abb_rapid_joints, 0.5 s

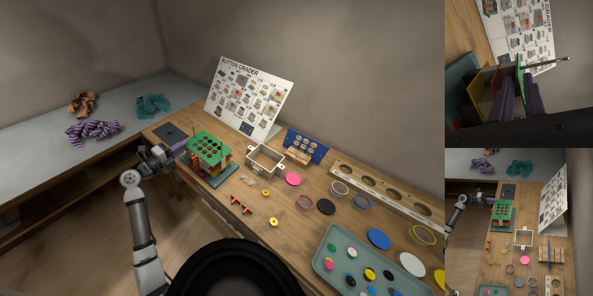R joints -107 28 67 109 74 66 -30, 686 239 107, 84 -55 0, 0 0 100, 15. Torso joints 602. Base. Head 10 47. Camera 249 13 593, 67 11 -73, 17 -99 0
MoveAbsJ [-107.4,27.7,66.5,108.5,74.4,65.9,-30.0], vmax, fine, tool0;
g_MoveTo 14.6;
Set_torso [601.7];
Set_base [0.0,0.0,0.0];
Set_head [9.7,47.1];

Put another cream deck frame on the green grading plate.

MoveAbsJ [-115.0,28.4,63.9,108.4,69.3,74.7,-29.6], vmax, fine, tool0;
Set_head [9.8,47.0];
